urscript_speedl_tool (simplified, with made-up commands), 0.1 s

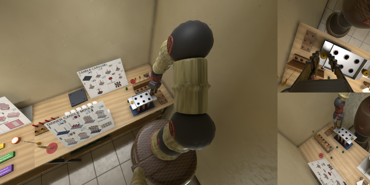R 121 826 479, 0 100 1, -63 1 -78, 34. Base. Camera 1846, 0 87 50, 100 0 0

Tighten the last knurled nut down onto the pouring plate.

speedl(in_tool([-0.004, 0.008, -0.003, -0.01, -0.05, -2.20]), a=5)
rq_move(190)
set_base([0.000, 0.000, 0.00])
